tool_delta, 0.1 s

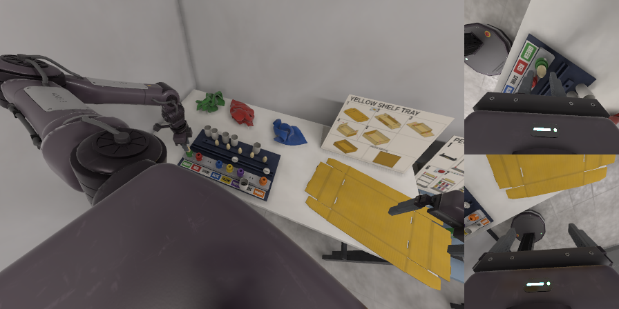R 449 401 50, 0 100 0, 72 0 -69, 110. L -225 618 452, 0 100 0, -6 0 100, 33. Base. Head 44 57. Camera 1540, 0 84 54, 100 0 0

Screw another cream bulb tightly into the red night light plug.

R499500500500500500500 L481509480500500452500 B500500500 E499500
